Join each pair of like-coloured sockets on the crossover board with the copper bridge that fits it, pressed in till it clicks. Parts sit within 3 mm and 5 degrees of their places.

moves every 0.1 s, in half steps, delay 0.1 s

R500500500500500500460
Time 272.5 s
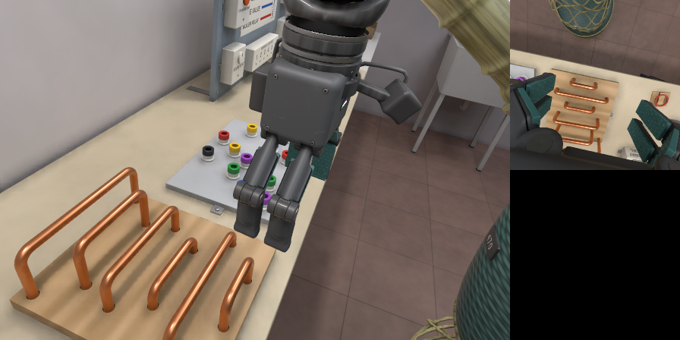C535 R518555317501600500457500410112e561490429

R498500501500504500460
R497500503500508500460
R492500507500516500460
R484500511500528500460
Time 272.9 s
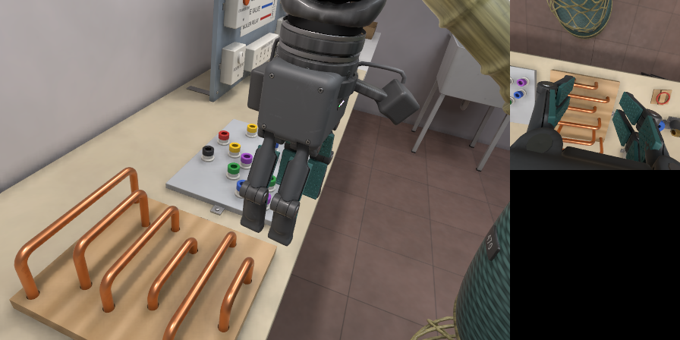C535 R517555318501600500453500412060e562489430

R477502515500540500500
R472504519500548500500
R469508522500556500500
R470510524500560500500
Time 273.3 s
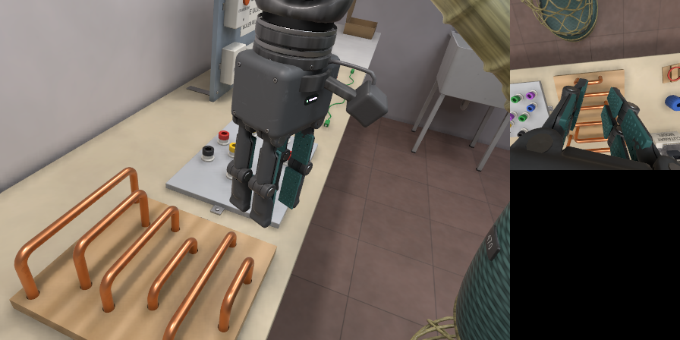C535 R511556322501600500424501435033e564486430

R468512524501560502500
R466514525501560502500
R467518522500560500500
R467522522498560501500
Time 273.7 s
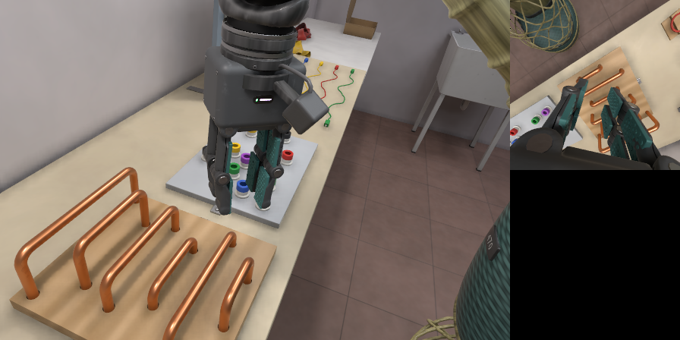C535 R504559327501600500403501475033e566483429

R468530524501560502500
R470536524501558502500e505486488
R470544519500552500500e500492487
R474552518500546500500
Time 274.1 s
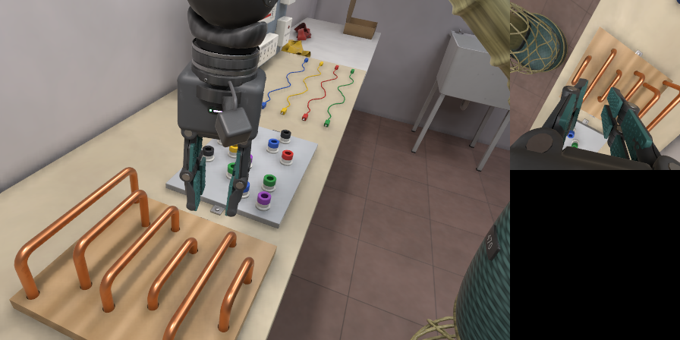C535 R497567332500600500402500518033e566481427

R481556514500534500500
R488552510501522502500
R495540504501512502500
R498526501
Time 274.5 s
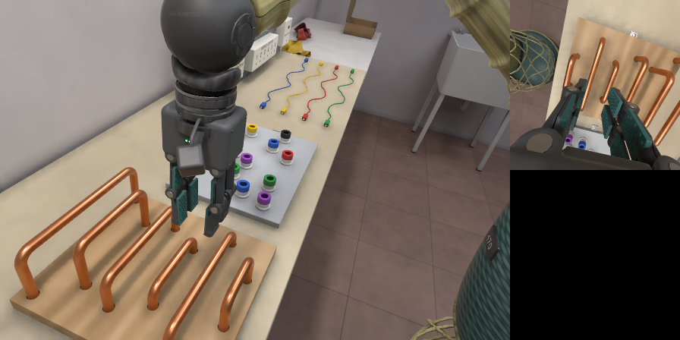C535 R494578334500600500407500536033e564483425

R500514500
hold
hold
R501502498
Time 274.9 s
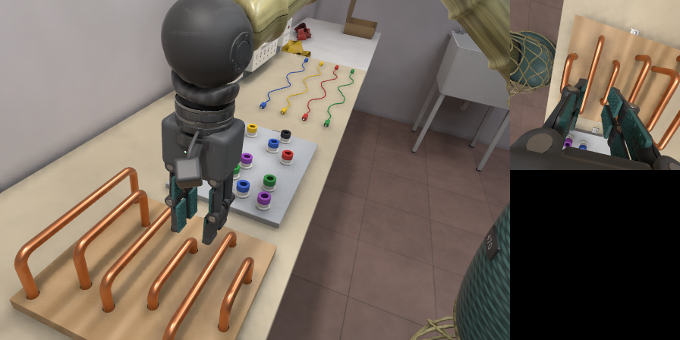C535 R494580335500600500407500536033e564484425

R501508498
R504518499
R514532498
R520544496
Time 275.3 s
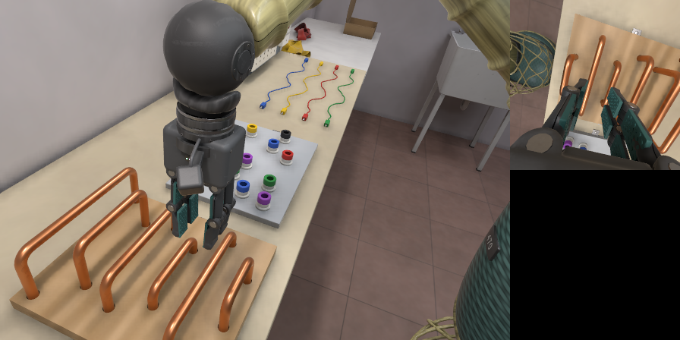C535 R495583334500600500407500536033e563484425

R514556498
R506564498
R500562500
R500556500
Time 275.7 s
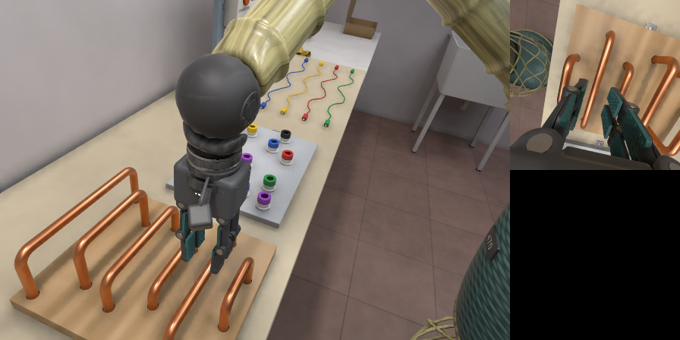C535 R497597334500600500407500536033e559490425

R502544499e487514491
R502538499
R500532500
R500526500
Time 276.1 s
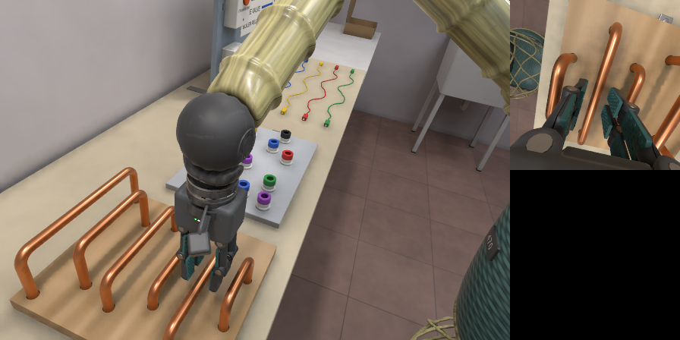C535 R497606334500600500407500536033e556493423

R500516500
R500508500
hold
hold
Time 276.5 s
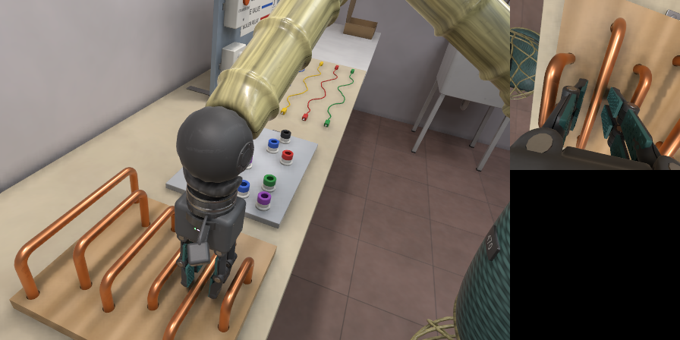C535 R497608334500600500407500536033e556494423

R500500500500500500467
hold
hold
hold
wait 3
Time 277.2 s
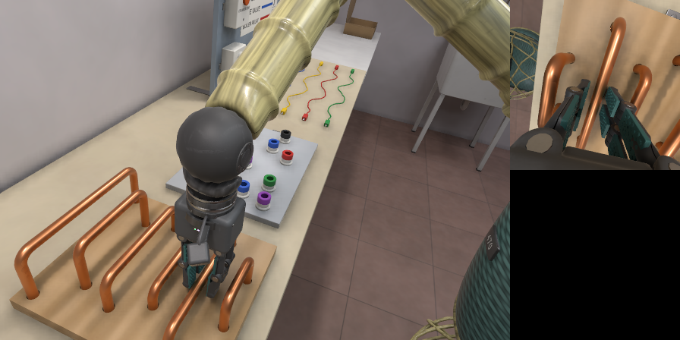C535 R497608334500600500407500536017e556494423

hold
hold
hold
R499488498
R500476500
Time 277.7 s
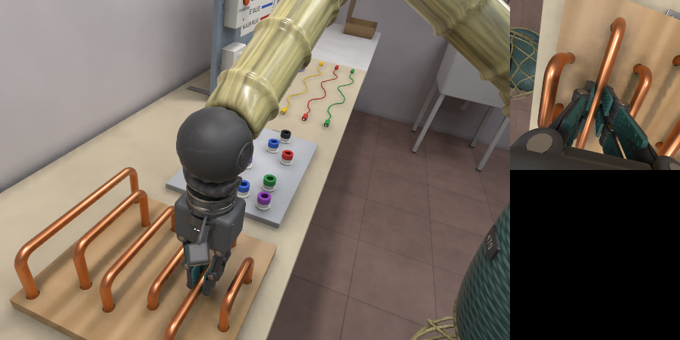C535 R497608334500600500407500536013e556494423

R501458502
R504446507
R509448529
R515460556
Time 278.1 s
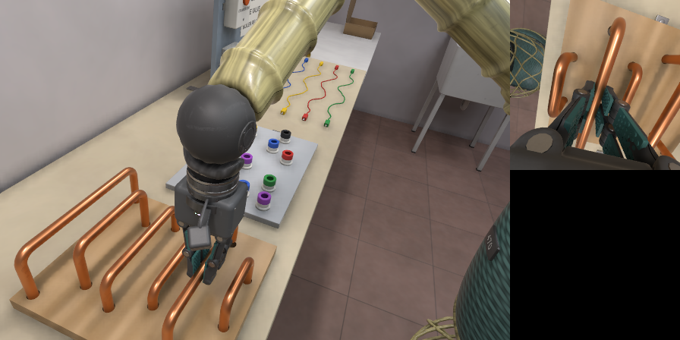C535 R498599335500600500407500536013e560489427

R521468585499500498500
R527474605e560486580
R529480617e568488586
R532484620
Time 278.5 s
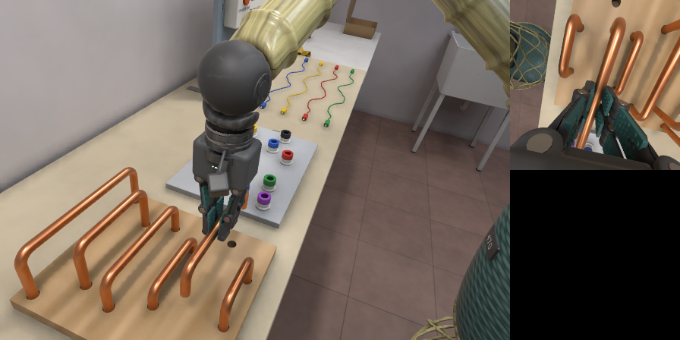C535 R502593354500600499407500536013e573487444

R532488622501500498500
R531492624
R530496622
R533498624
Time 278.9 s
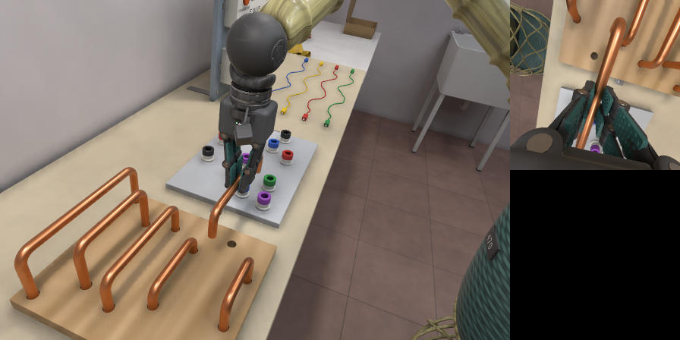C535 R508590377501600499407501536013e585488459

R530500622
R529502619501500498500
R528506607
R524508593
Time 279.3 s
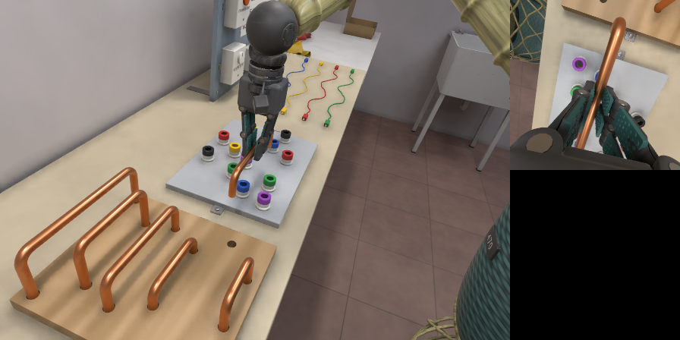C535 R516591406502600499407502536013e606493478

R518512574
R512514555
R507516529
R501516510
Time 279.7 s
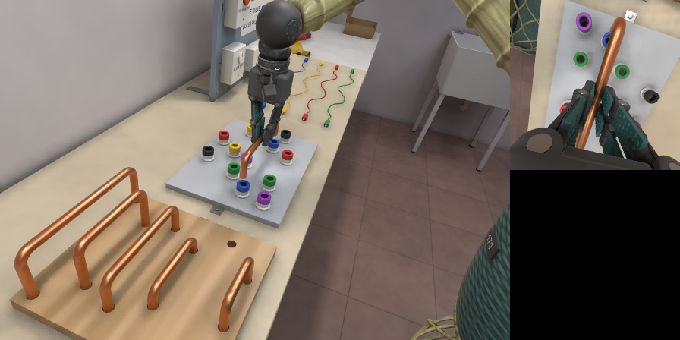C535 R519593421502600499407502536013e614497484

R501510502
hold
hold
hold
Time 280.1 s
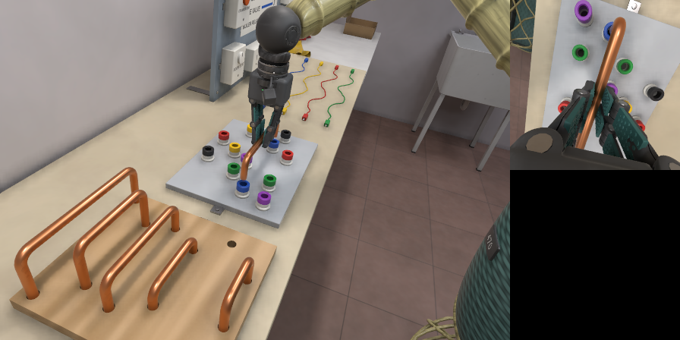C535 R519595422502600500407502536013e614497484

hold
hold
R499498498
hold
hold
R499500498
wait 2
R501506498498498501500
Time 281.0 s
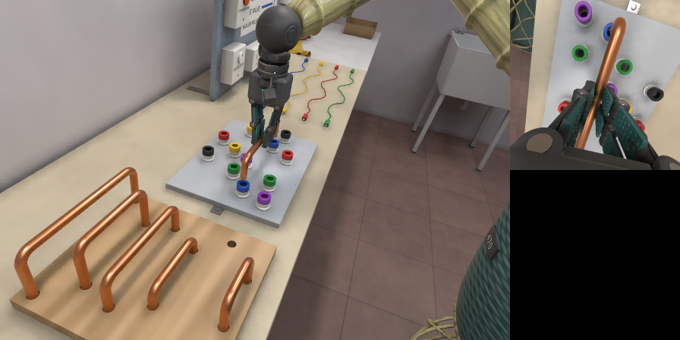C535 R519595422502600500407502536013e613497484

R503514497
R503518497
R501516498
R499518498
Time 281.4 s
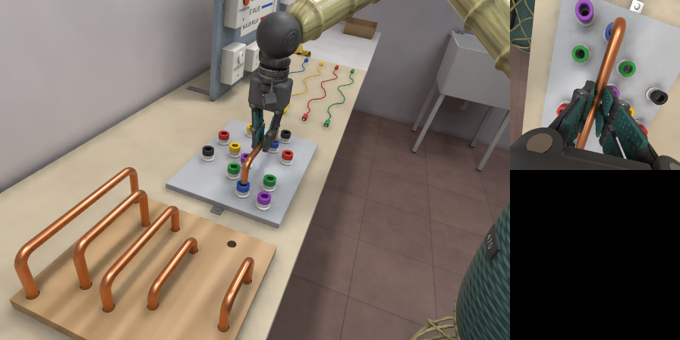C535 R520599421502600499406502535013e613499485

R500520500
R500526500
R499526498
R499522498
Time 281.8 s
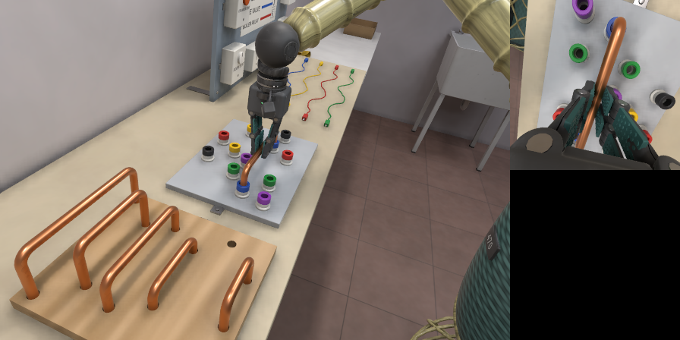C535 R520603421502600499406502535013e612500485

R499520498
R500528500
R500532500
R500534500
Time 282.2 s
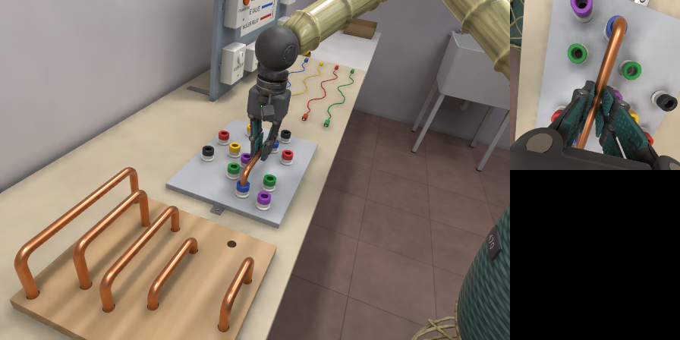C535 R520604421501600499407501535013e611501485

hold
hold
R500520500
R500508500
R502502499
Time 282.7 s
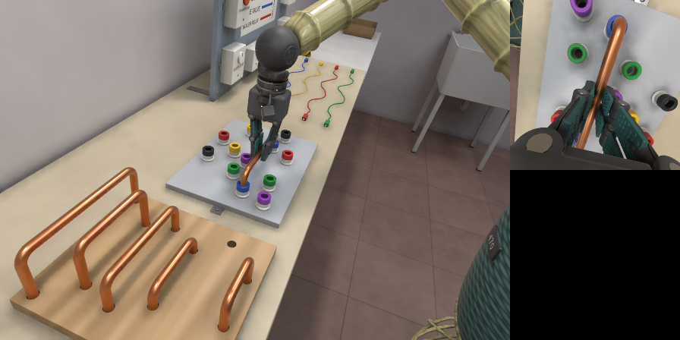C535 R520604421501600499407501535013e611501485

R499498498
R499496498
hold
hold
R499496498498500499520
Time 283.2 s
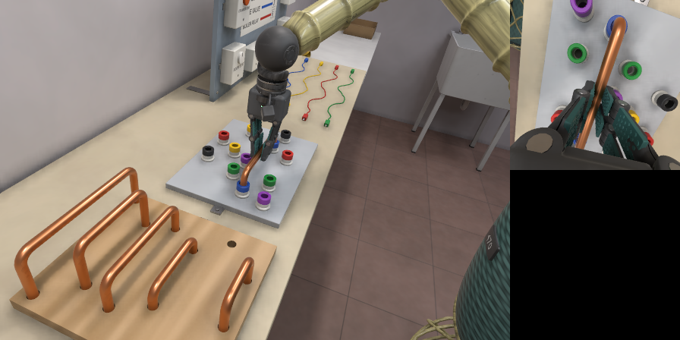C535 R520604421501600499407501535013e611501485

hold
hold
hold
R502496499
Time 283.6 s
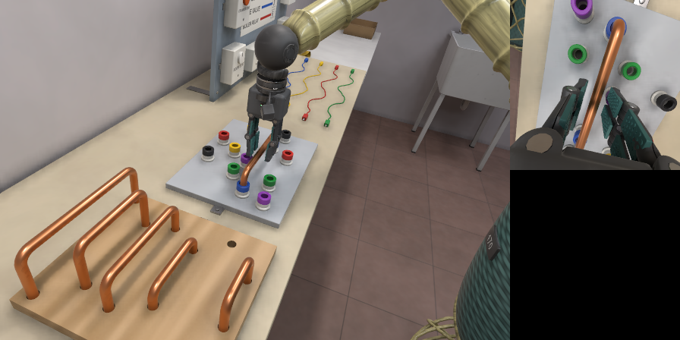C535 R520604421502600498407502535033e611501485

R502484499
R499470496
R497458490
R491456476
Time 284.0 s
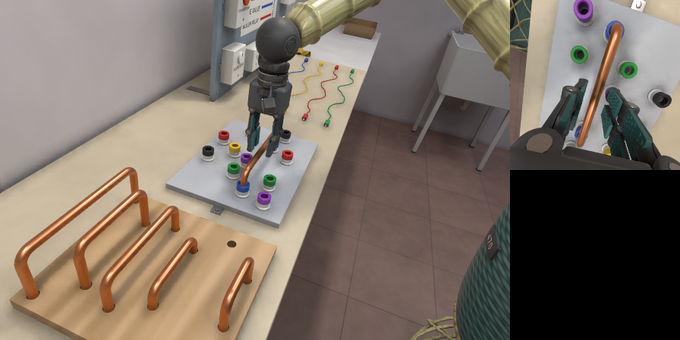C535 R520599421502600498407502536034e612500485

R479460452
R467468426
R457474404502500499500
R453480393
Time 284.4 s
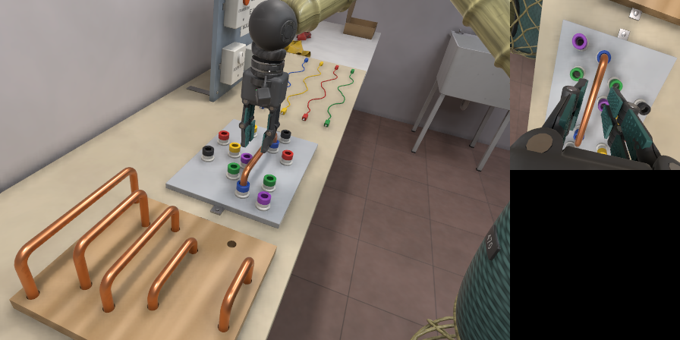C535 R514591409502600498407502536033e607494479

R453486387501500502500
R453490387
R451494385
R450498383
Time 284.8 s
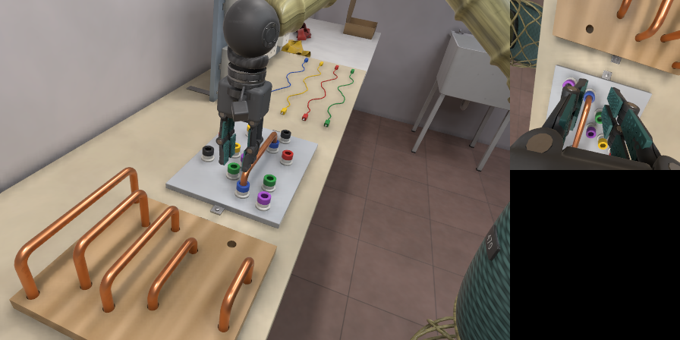C535 R504588385502600500407502536033e589489464

R450500383501500502500
R452502387
R452506389
R454512397e438504412
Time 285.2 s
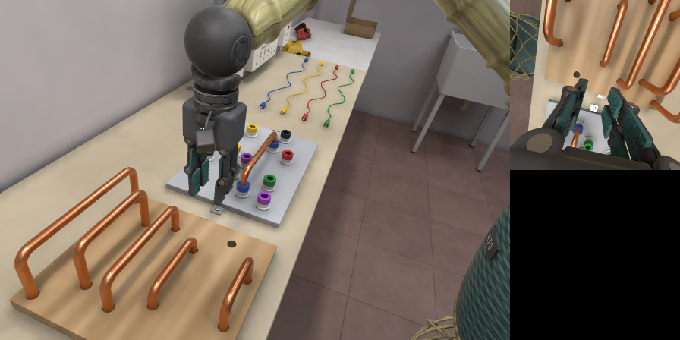C535 R493589357501600500407501536034e568489440

R460514410501500502500e447506422
R469516426e458512437
R477522444
R484524467
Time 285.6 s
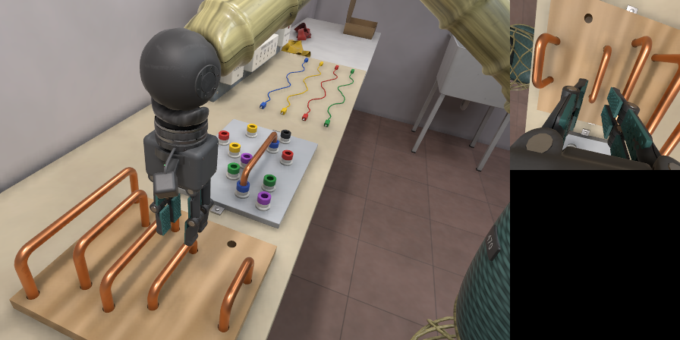C535 R486592340501600501407501536034e558491426

R492520486
R499514498
hold
hold
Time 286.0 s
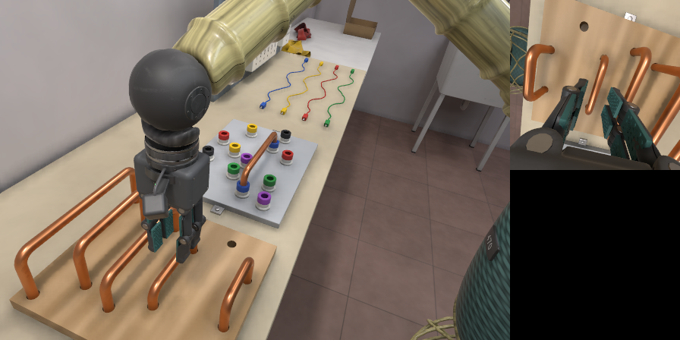C535 R485596339501600500407500536034e557493424

hold
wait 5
R501510502500502500500
R499522502
R499538502
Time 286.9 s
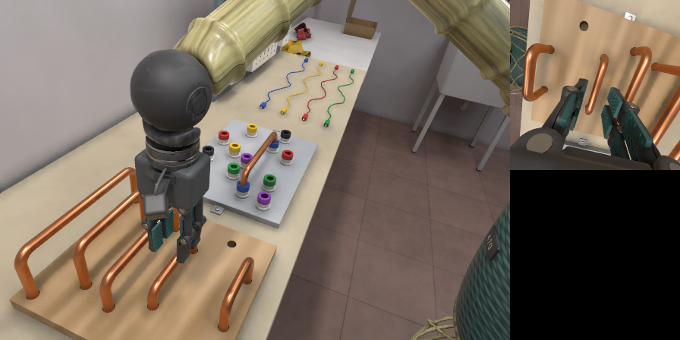C535 R485597339501600500407500537033e556494424

R498546501
R499542498
R500532500
R500522500
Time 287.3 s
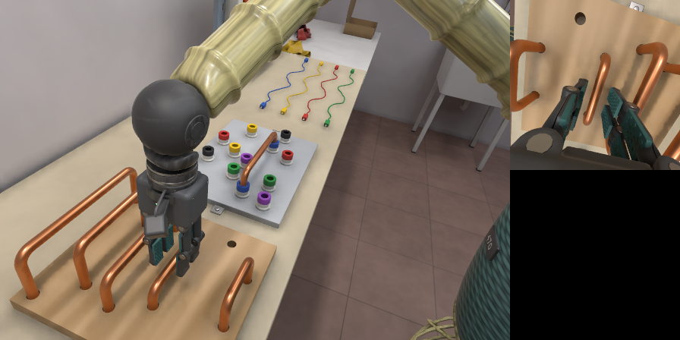C535 R484605339501600500407501536034e554497424

R500514500
hold
hold
R502498499500500500466
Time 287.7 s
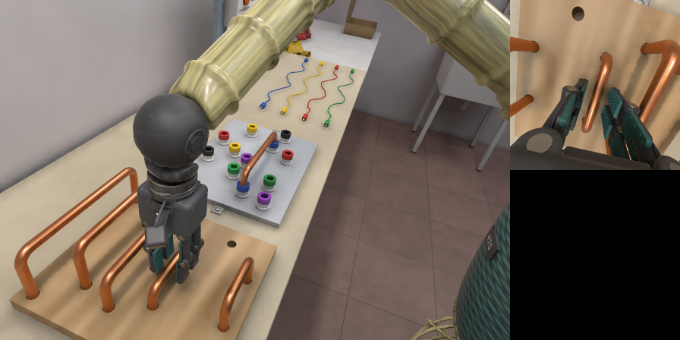C535 R484608339501600500407500536034e553499424

hold
R500500500
hold
hold
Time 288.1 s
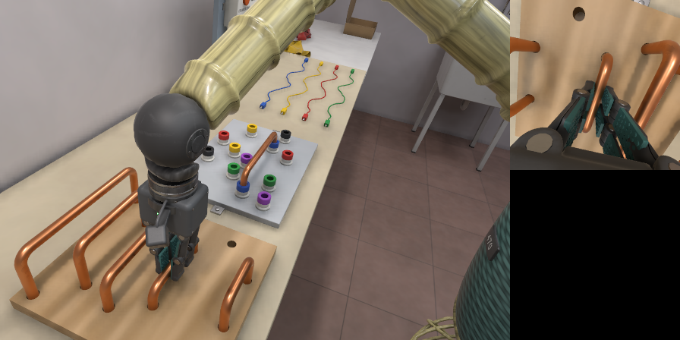C535 R485608339501600500407500536013e553499424

hold
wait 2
R500490500
R500476500
R501460502
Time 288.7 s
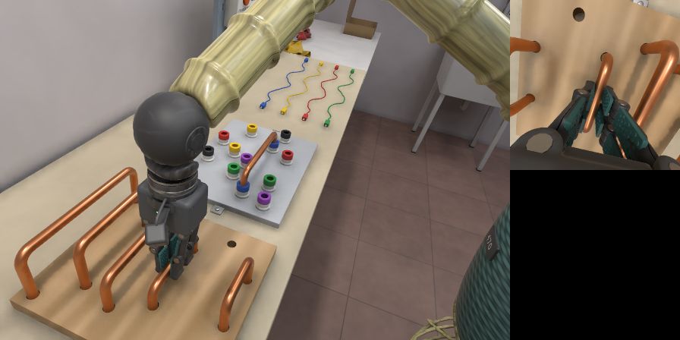C535 R484606339501600500407500536013e554498424

R502450508
R507454525e525472522
R512462548e532476538
R517470578e543482560
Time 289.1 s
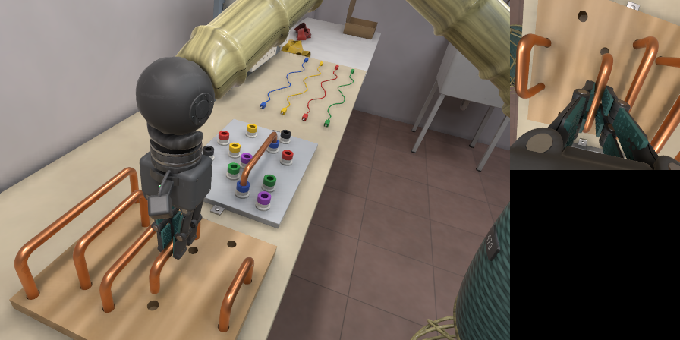C535 R486597345500600500407500536013e559493429

R524476599e552488576
R526480613e559492585
R527486619e563496585
R527488619e564498581
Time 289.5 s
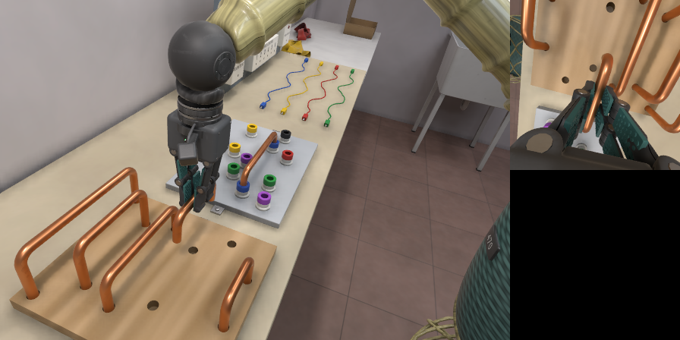C535 R490592365500600500407500536013e568491442

R527490619e567502578
R528492621e569506575
R527496619499500498500e567510572
R527498619
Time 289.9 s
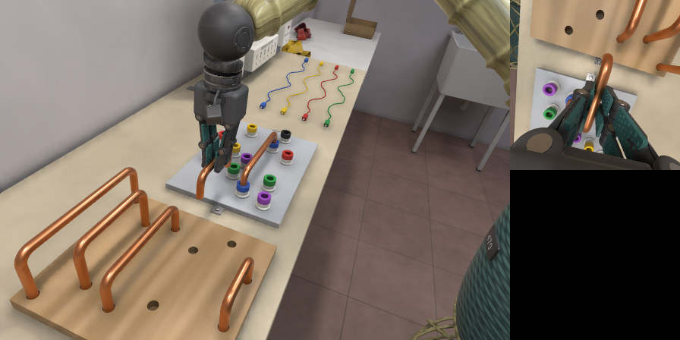C535 R496591391500600500407500536013e583492460

R528498621
R528498621
R527500619
R527504617
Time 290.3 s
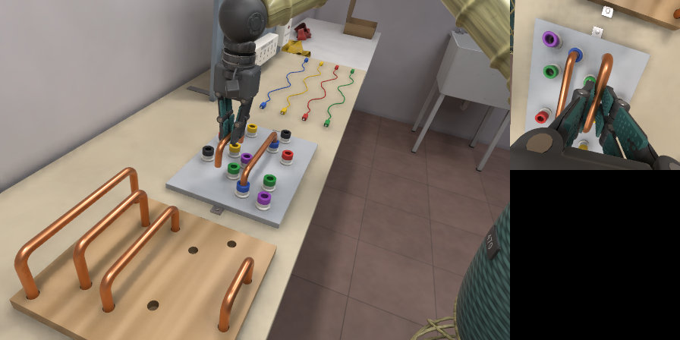C535 R502591417501600499407501536013e598495475

R526506615
R523508604501500498500
R520508588
R516512566
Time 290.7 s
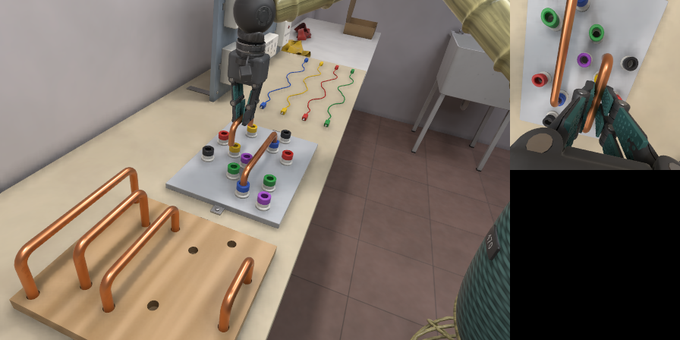C535 R507592441502600499407502536013e612500485

R511514551
R507516529
R501516510
hold
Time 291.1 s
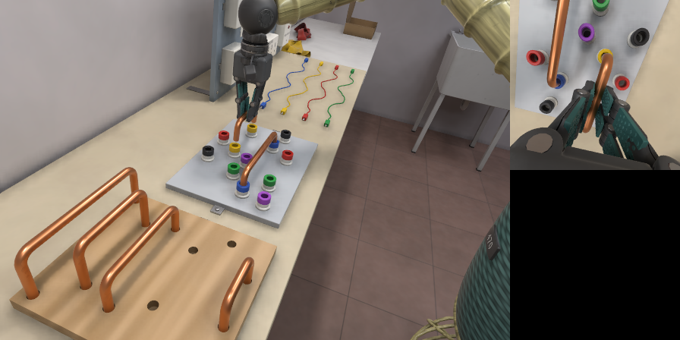C535 R510595450502600499407502536013e618504489

hold
R501498498
hold
hold
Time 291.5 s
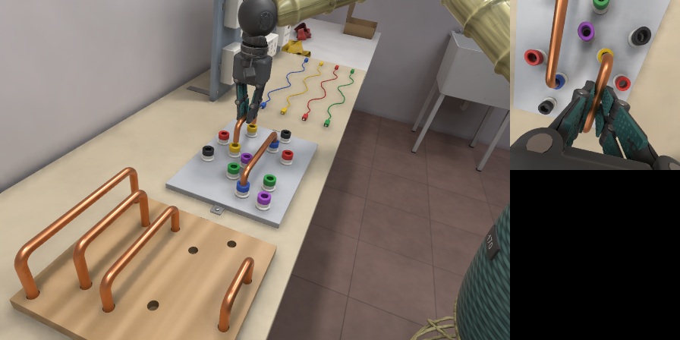C535 R510596450502600500407502536013e617504489

hold
R499498498
R499498496
hold
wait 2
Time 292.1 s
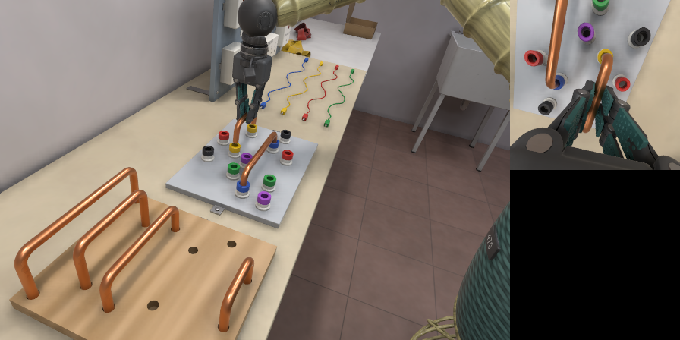C535 R509596450502600500407502536013e617504489

R500502500501498502500
R498506499
R498512499
R499516498
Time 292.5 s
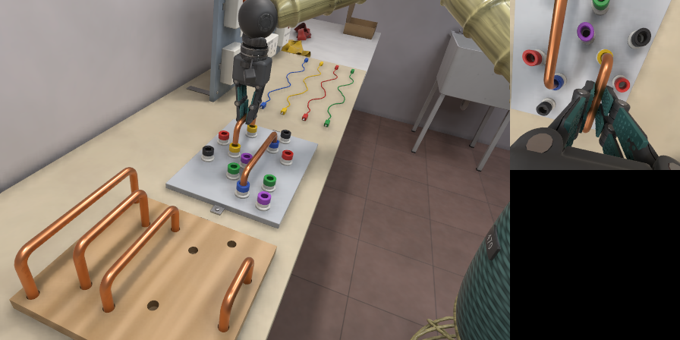C535 R509598450501600500407501536013e617505489

R500520500
R500522500
R500526500
R500526500
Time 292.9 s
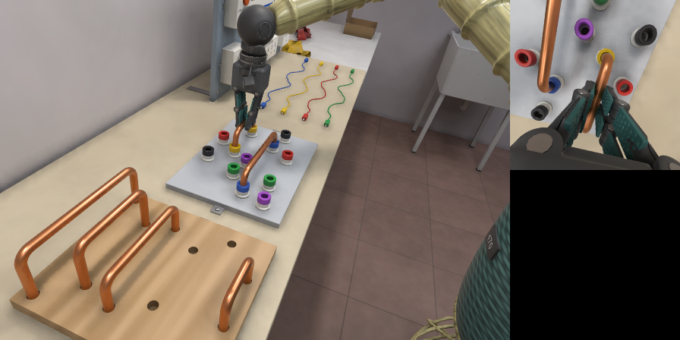C535 R509602450501600500407501536013e616506490

R499524498
R500528500
R500536500
R500542500
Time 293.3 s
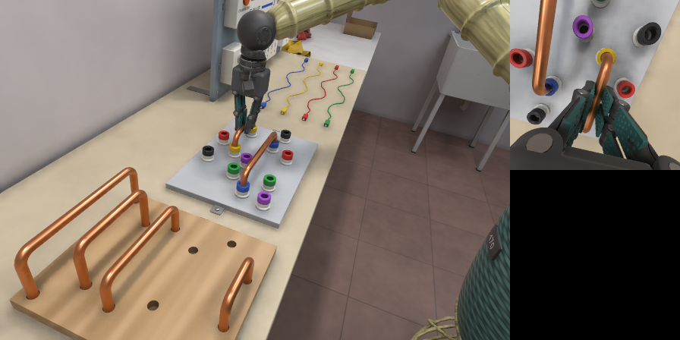C535 R509604450501600500407501536013e615507490

hold
R500540500499500498500
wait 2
R500526500
R500510500
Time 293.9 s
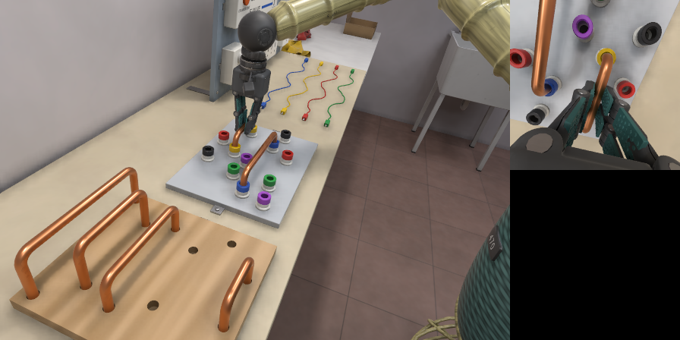C535 R509604450500600500407500536013e615507490

R500502500
R500496500
hold
hold
R499498498500500500500
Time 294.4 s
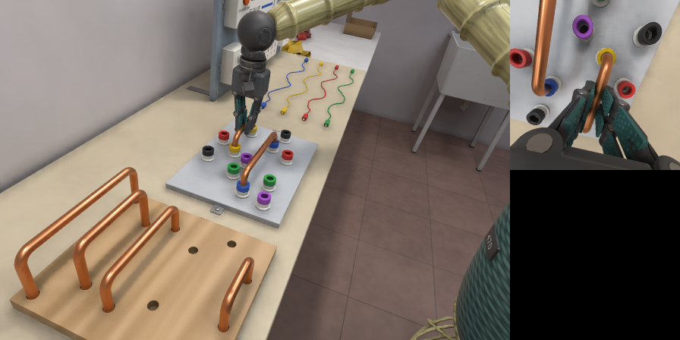C535 R509604450501600500407500536013e616507490

hold
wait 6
R500500500500500500520
hold
hold
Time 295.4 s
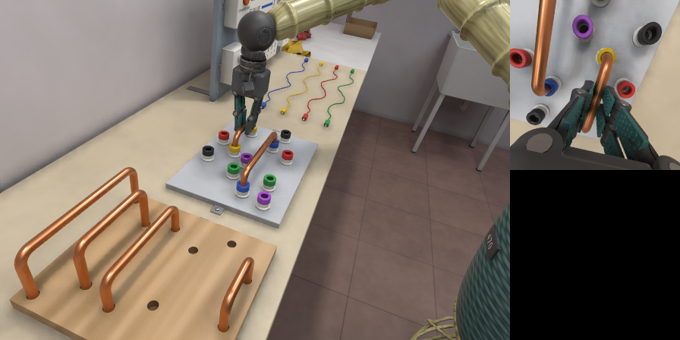C535 R509604450500600500407500536025e616507490

hold
R499496498
R501486498
R501472498
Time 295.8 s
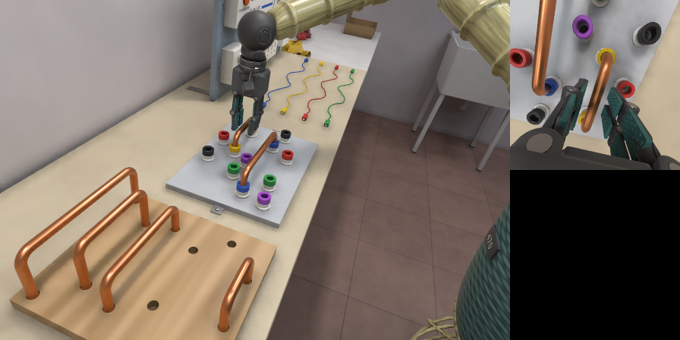C535 R509603450501600500407500536033e616507490

R500460494499500498500
R500454479
R498460452
R499466427
